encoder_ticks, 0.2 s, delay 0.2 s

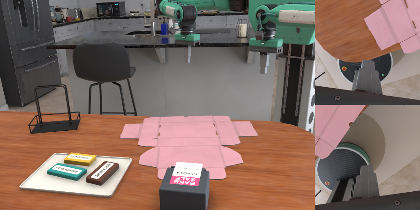R joints 76 76 -86 135 81 -86 60, 390 -324 249, 0 -1 -100, 0 -100 1, 0. L joints 81 28 -90 127 80 -92 100, 390 50 249, 1 0 -100, 1 -100 0, 0. Torso joints 705. Base. Camera 1512 577 542, -67 -66 -33, -69 72 -5
2916,2909,1075,3590,2968,1065,2731,0,2964,2363,1022,3497,2958,1005,3186,0,705,0,0,2048

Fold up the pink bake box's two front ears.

2916,2908,1075,3588,2968,1065,2731,0,2964,2363,1022,3496,2958,1005,3184,0,705,1,-128,2183
